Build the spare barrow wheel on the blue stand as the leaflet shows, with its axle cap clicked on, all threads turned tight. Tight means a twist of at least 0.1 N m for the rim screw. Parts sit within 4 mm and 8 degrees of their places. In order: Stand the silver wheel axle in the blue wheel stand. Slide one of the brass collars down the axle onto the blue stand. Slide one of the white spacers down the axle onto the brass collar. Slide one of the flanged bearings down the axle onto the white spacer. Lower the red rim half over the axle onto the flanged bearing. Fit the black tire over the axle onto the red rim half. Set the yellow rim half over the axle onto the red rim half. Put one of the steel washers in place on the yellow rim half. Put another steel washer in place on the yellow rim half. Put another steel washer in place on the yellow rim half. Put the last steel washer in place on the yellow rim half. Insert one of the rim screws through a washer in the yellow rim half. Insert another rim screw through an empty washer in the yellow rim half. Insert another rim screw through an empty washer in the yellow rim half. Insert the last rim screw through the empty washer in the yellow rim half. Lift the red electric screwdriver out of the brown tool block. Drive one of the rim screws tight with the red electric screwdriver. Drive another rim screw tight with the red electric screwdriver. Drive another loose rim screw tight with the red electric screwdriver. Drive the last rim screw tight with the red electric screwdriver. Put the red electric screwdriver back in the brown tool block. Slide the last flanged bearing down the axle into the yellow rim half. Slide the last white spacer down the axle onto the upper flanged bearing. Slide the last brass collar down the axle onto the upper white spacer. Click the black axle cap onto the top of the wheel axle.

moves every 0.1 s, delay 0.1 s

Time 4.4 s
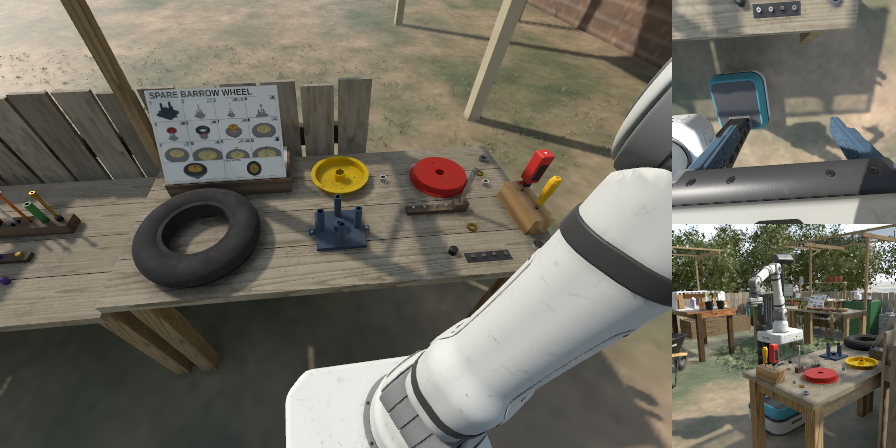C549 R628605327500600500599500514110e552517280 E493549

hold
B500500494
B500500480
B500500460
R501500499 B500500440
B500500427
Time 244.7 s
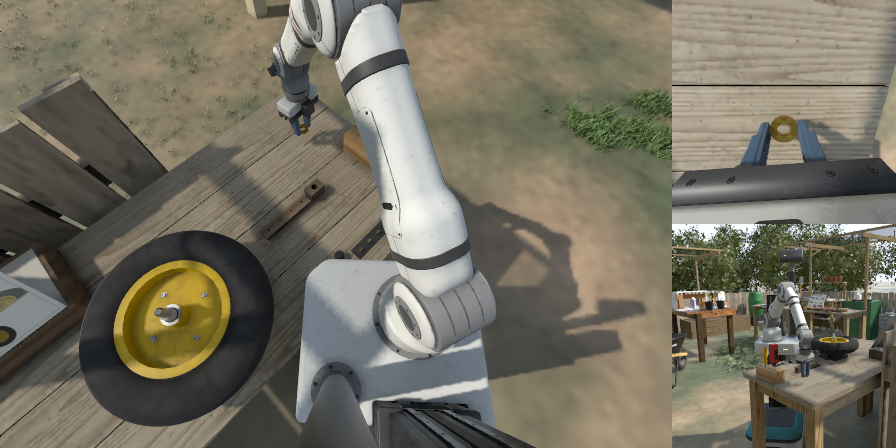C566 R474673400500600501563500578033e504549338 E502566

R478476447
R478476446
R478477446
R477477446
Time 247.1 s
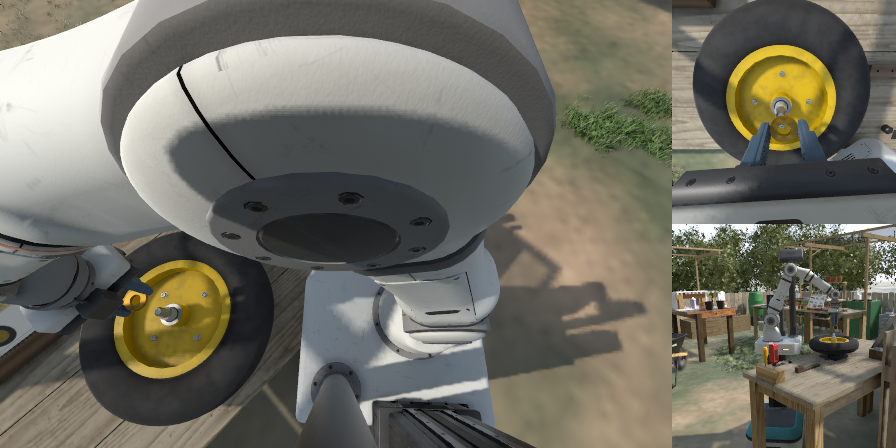C566 R419623267500600500563499578033e501518267 E502566

hold
hold
hold
R502507499500500501500
R503515498
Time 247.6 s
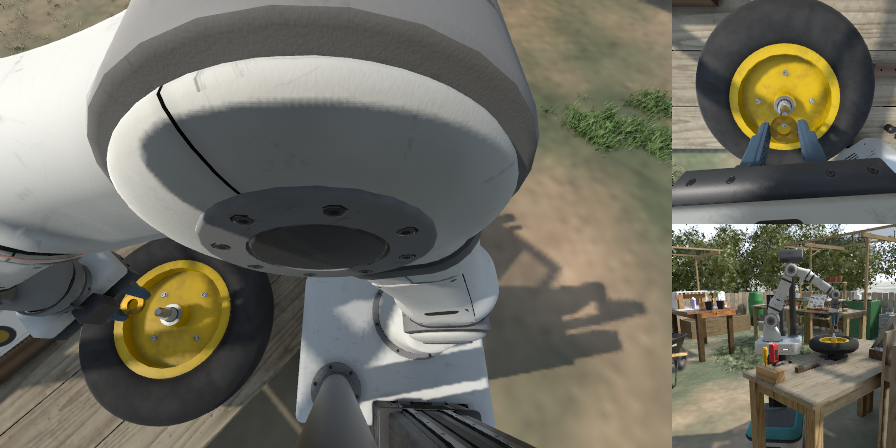C566 R419624266500600500563500578033e500518267 E502566

R504520498
R503522498
R502522499
R500519500
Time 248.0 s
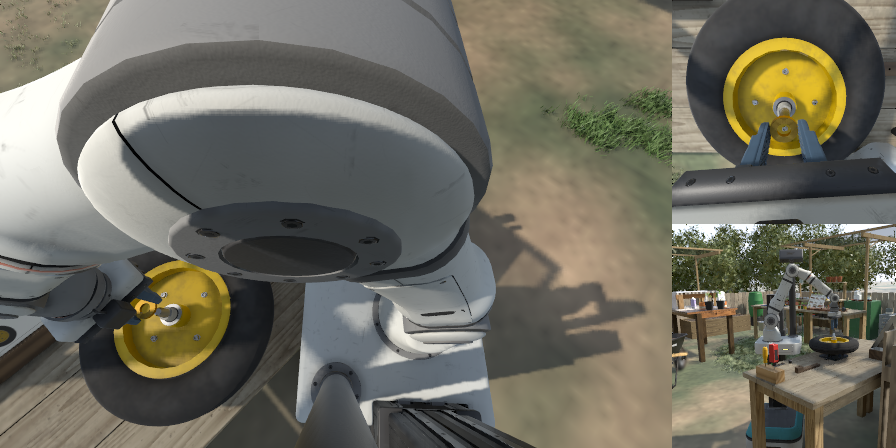C566 R421632265500600500563500578033e498519266 E502566

R500514500
R501511500
R500512500
R499514500
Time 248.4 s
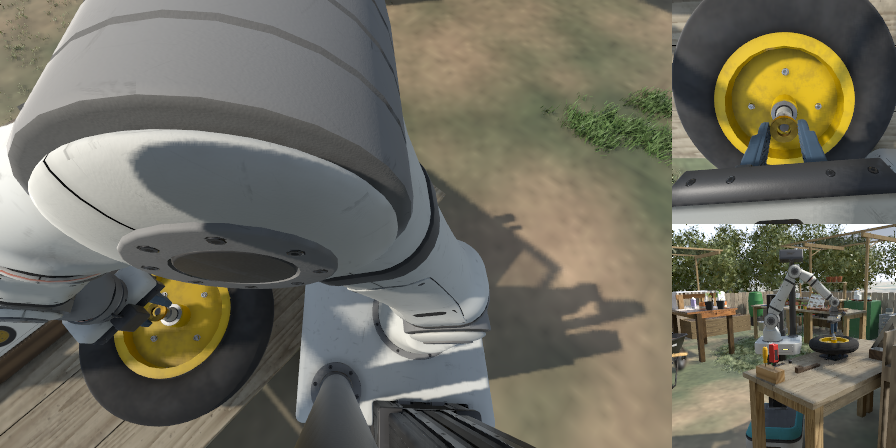C566 R421639265500600500563500578033e494521266 E502566

R500513500
R500509500
R500505500
hold
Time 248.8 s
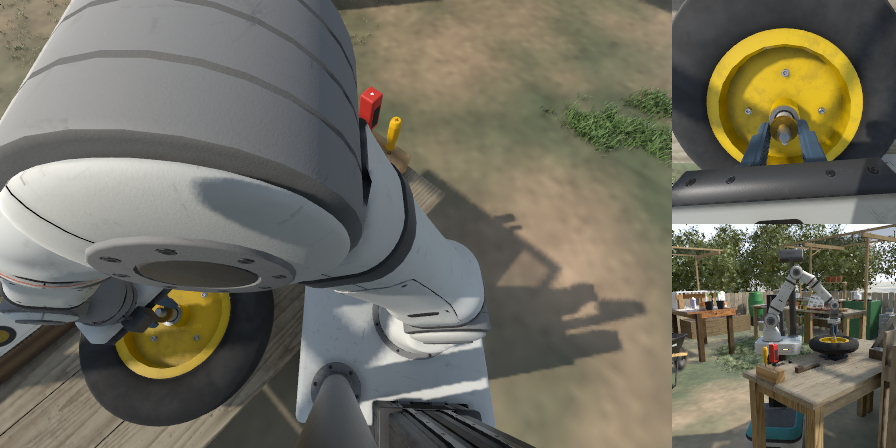C566 R421644265499600500563500578033e491522266 E502566

hold
hold
R500499500500500500510
hold
hold
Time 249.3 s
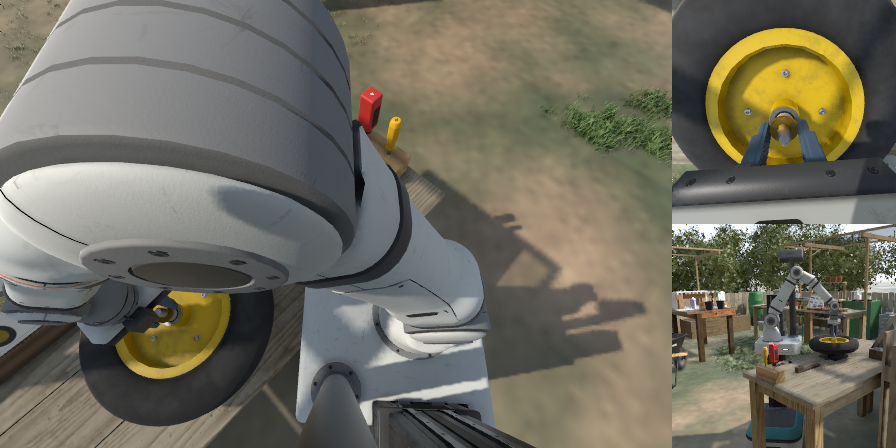C566 R421644265499600500563500578033e490523266 E502566

hold
hold
hold
R501497500
R501492500
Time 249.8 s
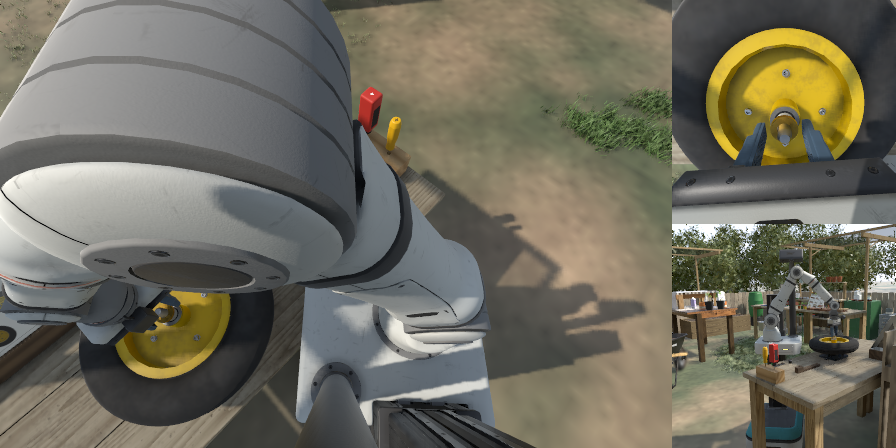C566 R421644265499600500563500578043e491523266 E502566

R500484500
R500476500
R500474500
R500476500
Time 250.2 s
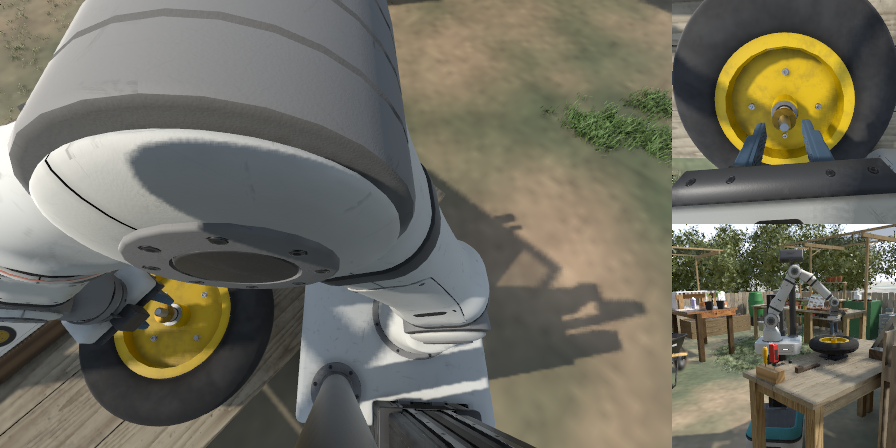C566 R421636265499600500563500578043e494521266 E502566

R500481500
R500487500
R500492500
hold
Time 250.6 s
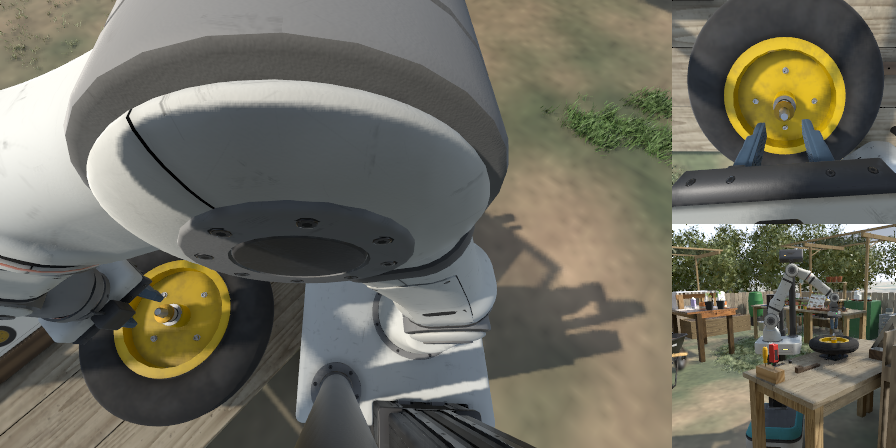C566 R420629265499600500563500578043e499518266 E502566

hold
hold
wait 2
R501501501
hold
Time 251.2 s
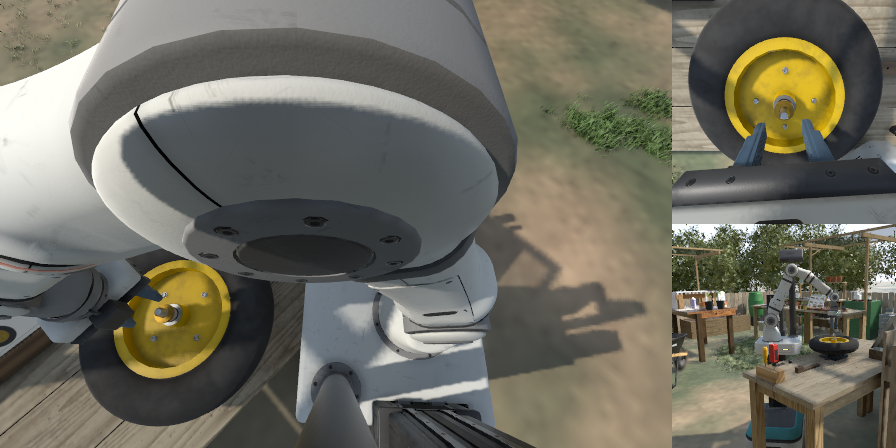C566 R421629265499600500563500578043e499518266 E502566

R500500500
hold
hold
hold
B495500503
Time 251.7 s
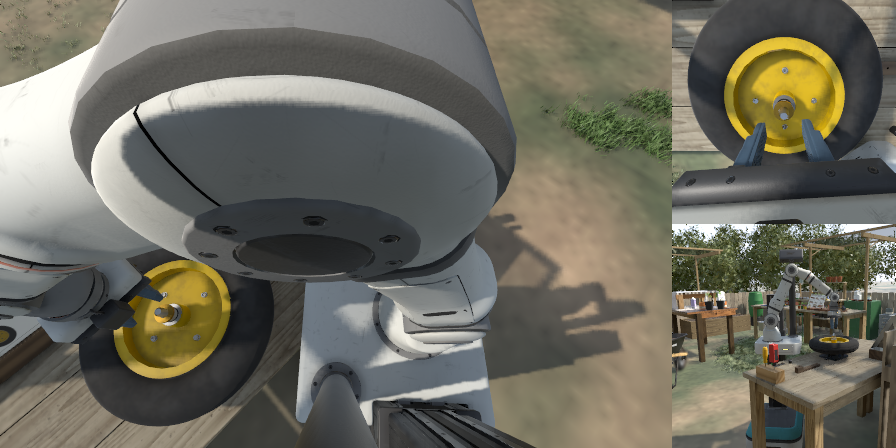C566 R421629265499600500563500578043e499518266 E502566

B487500507
B479500513
B471499521
B464499527
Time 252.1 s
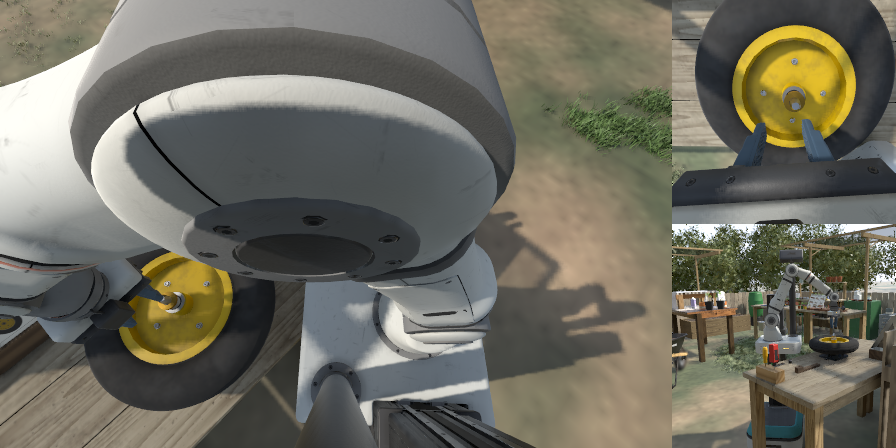C566 R421629265499600500563500578043e499518268 E502566

B458499531
R500500499 B455498535
B452498538
B452497539
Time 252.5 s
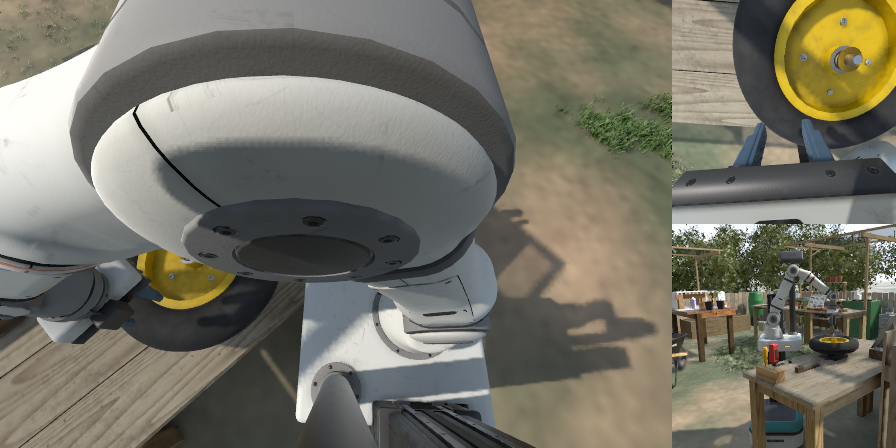C566 R421629265499600500563500578043e499518269 E502566

B454497538
B458496535
B462495528
B467495520
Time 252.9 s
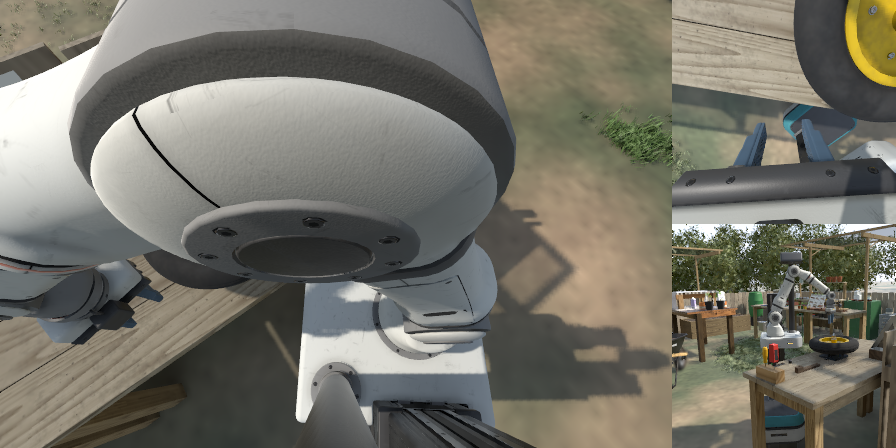C566 R421629265500600500563500578043e500518269 E502566

B476495511
R500500502 B484494502
hold
hold
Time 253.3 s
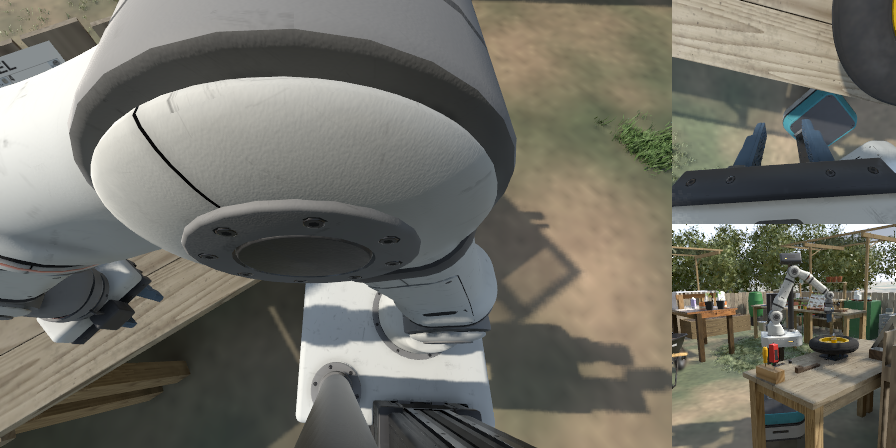C566 R421629265499600500563500578043e499518267 E502566

hold
hold
hold
hold
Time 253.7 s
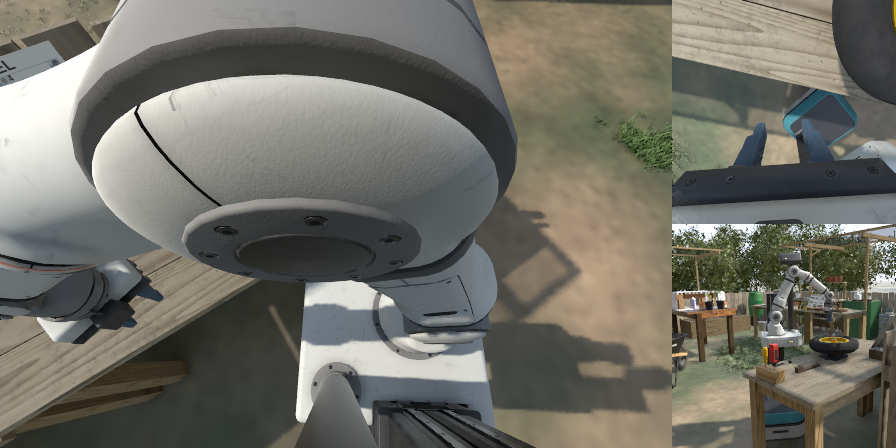C566 R421629265499600500563500578043e499518267 E502566

R500500501
hold
hold
R507496506500499500497 B500500500
R515493514500499500497
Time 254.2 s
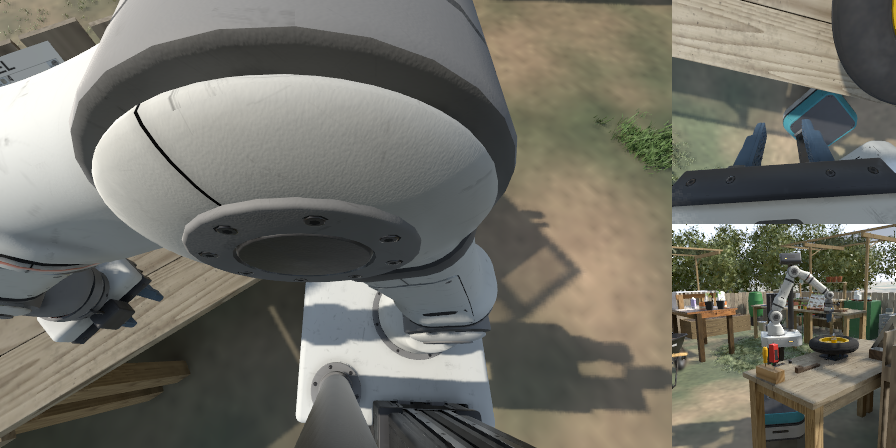C566 R421629265499600500563500578043e499518266 E502566

R526494524500498500500
R535499534500497500500
R541504541500496500500
R545507543500496499500
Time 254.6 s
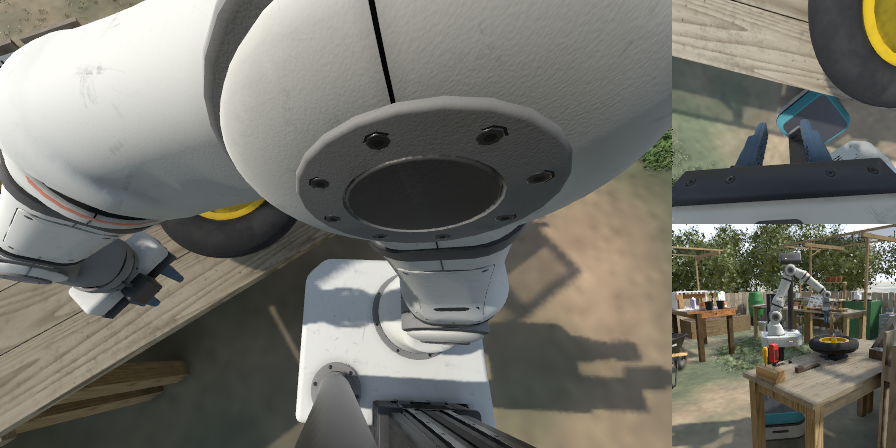C566 R431627275499600500560501580040e509515269 E502566

R546510544500496499500
R546511545501496500500
R546511545501496500500
R546512544501496499500
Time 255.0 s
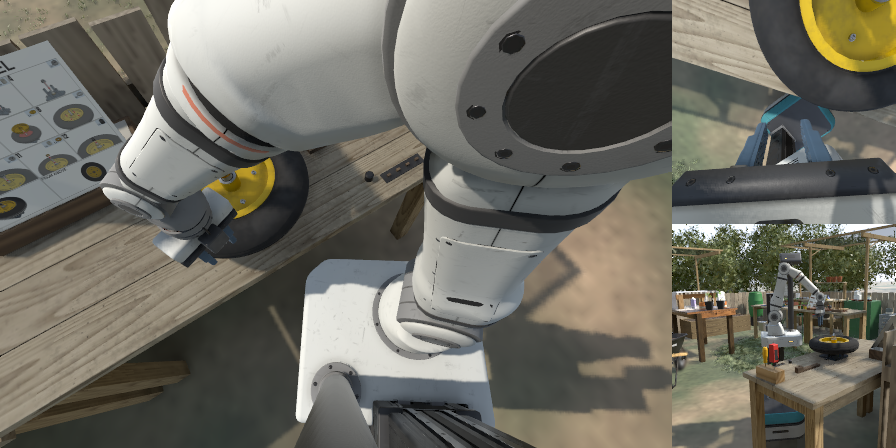C566 R450631295499600499555501583040e520512273 E502566

R545513544501497499500
R545513544501496499500
R546514544501496499500
R546515545500496499500
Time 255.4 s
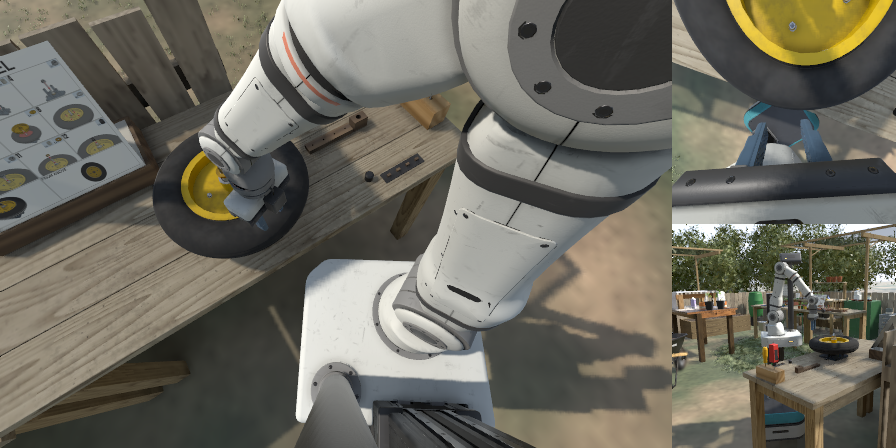C566 R470636314499600500551501586040e525511277 E502566

R545516545500496499500
R545516544501496499500
R545518544501496499500
R544520544501496499500
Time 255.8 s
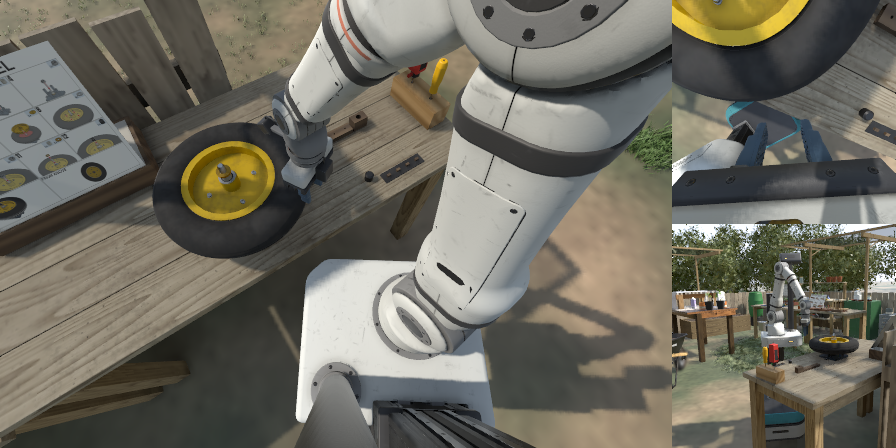C566 R490643333499600499545501589040e526512285 E502566

R543523544501496499500
R543525542501496499500
R541529541501497499500
R538534539501497499500
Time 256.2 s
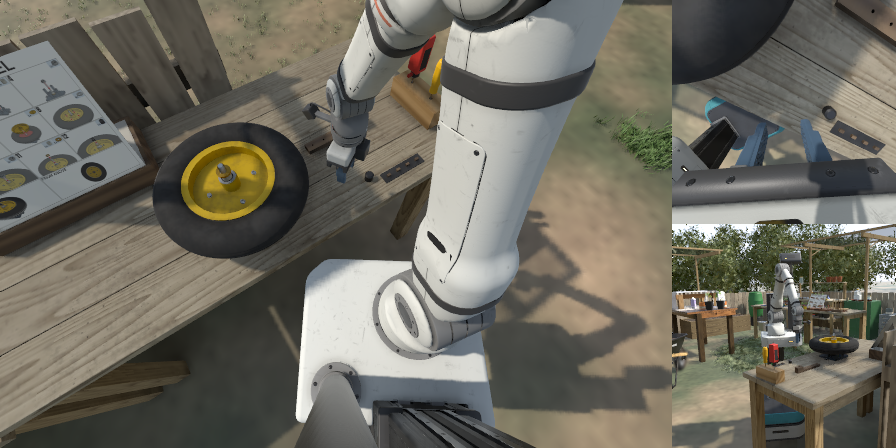C566 R509653351499600499540501592040e527517302 E502566

R531539532501497500500
R524540524
R514533515501499499500
R506523507
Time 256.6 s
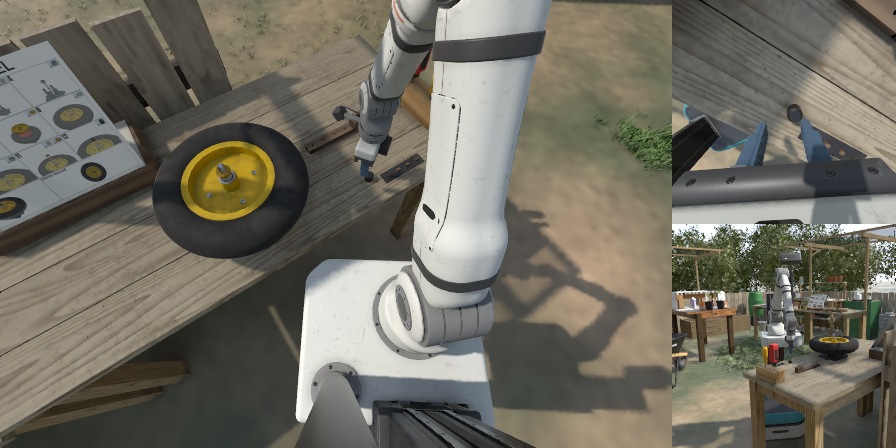C566 R522669365499600500537501593040e530527322 E502566

R501511502
R500503500500500500500
R500500500
hold
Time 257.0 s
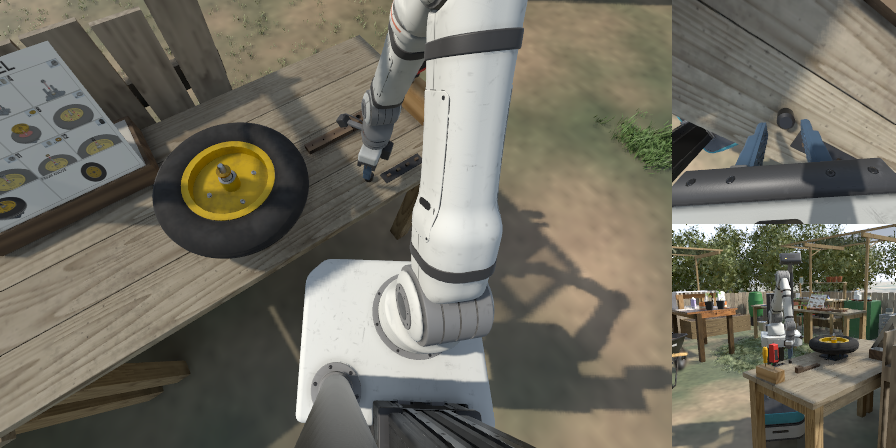C566 R524675367500600500536500593040e530531328 E502566

R500501500
R501507501
R502514502
R501518501
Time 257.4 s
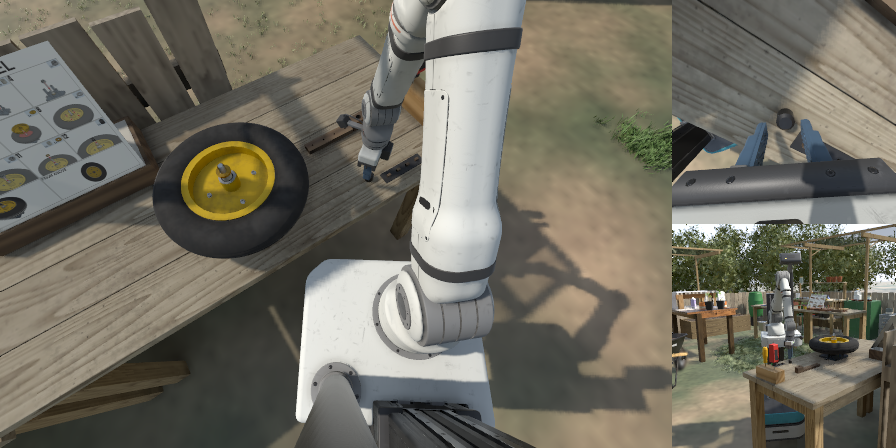C566 R524676367500600500536500593040e530532329 E502566

R500518500
R500514500
R500510500
R500505500
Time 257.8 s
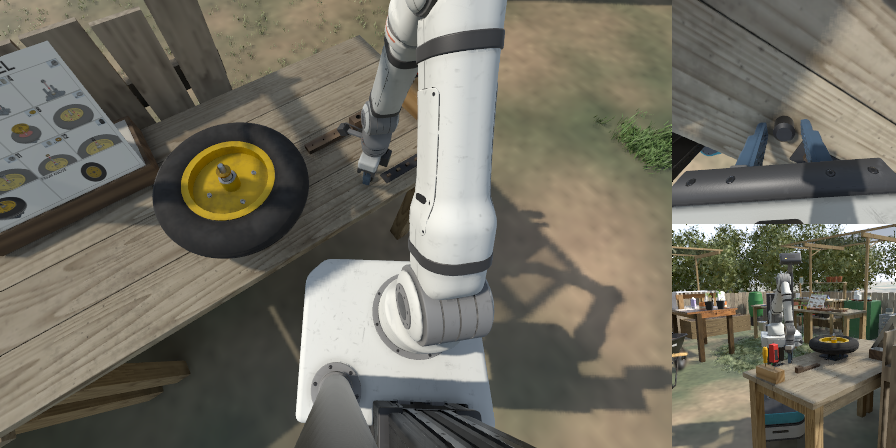C566 R524683367500600500536500593040e529537335 E502566

hold
hold
R500500500500500500460
hold
hold
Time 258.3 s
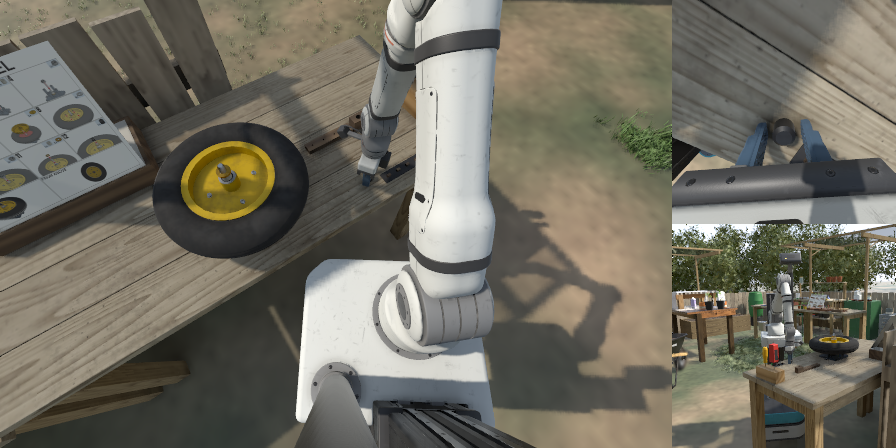C566 R524685367500600500536500593040e529538336 E502566

hold
hold
hold
hold
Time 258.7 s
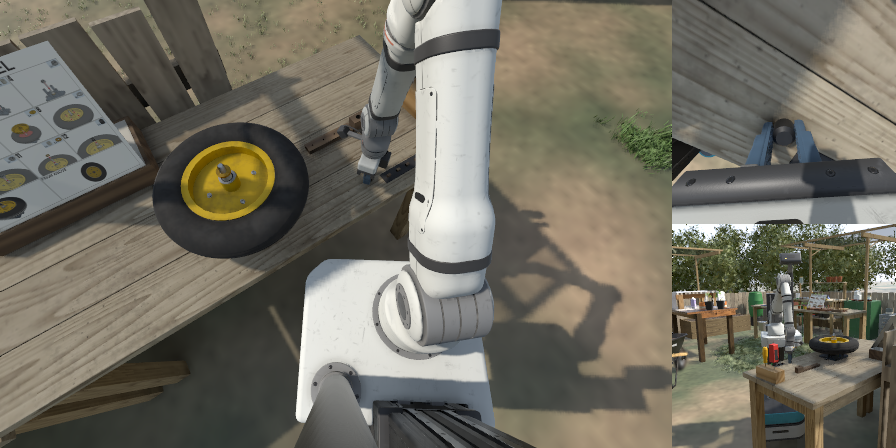C566 R524685367500600500536500593025e529538336 E502566

hold
R500494500
R500488500
R498477499
R494466498
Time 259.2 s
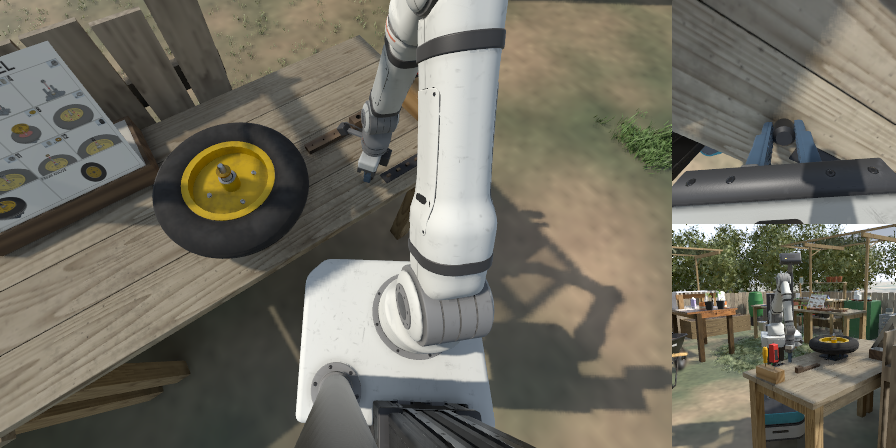C566 R524681367500600500536500593025e529536334 E502566

R485456496
R475451493
R466452491
R459456490
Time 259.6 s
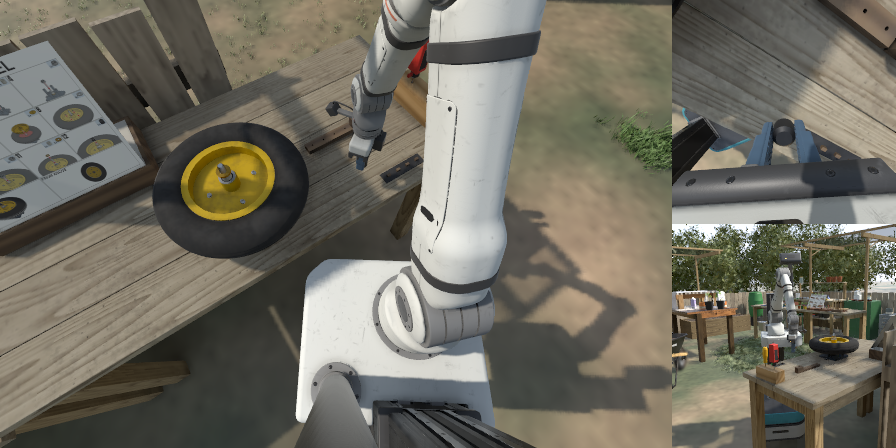C566 R516662365500600500536500593025e528525319 E502566

R454460490
R451465489
R448469489
R446471488
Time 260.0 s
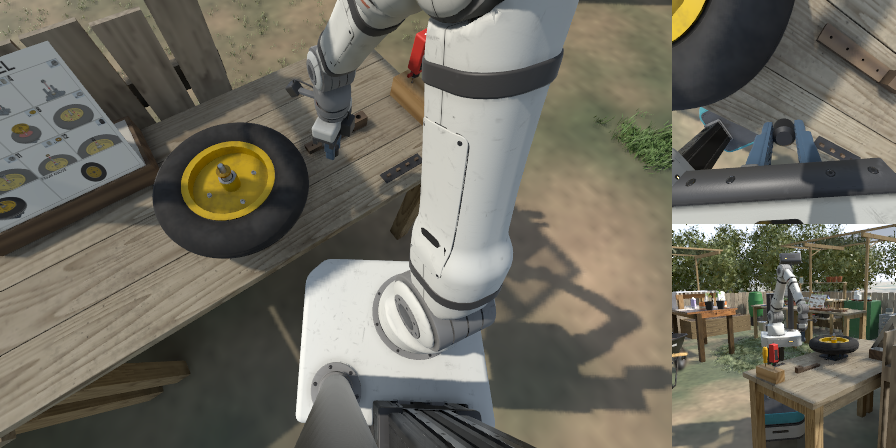C566 R496645360500600500536500593025e524518304 E502566

R445474488
R444476488
R443477488
R443478488
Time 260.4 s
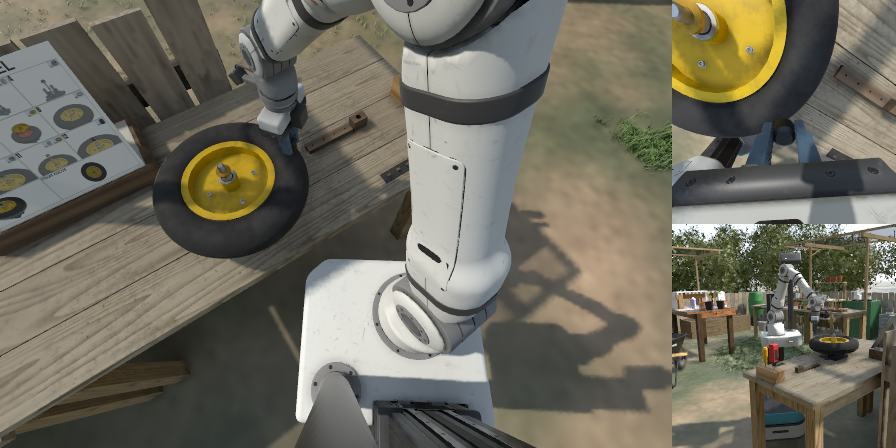C566 R472634355500600500536500593025e518517297 E502566

R442480488
R443482488
R447487489
R454492490
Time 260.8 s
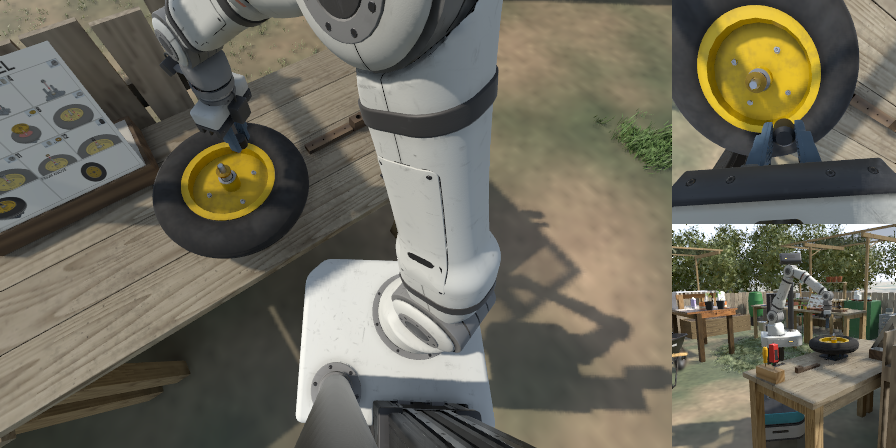C566 R447625349501600500536500593025e509519295 E502566

R466499492
R479504495
R491504498
R498502500
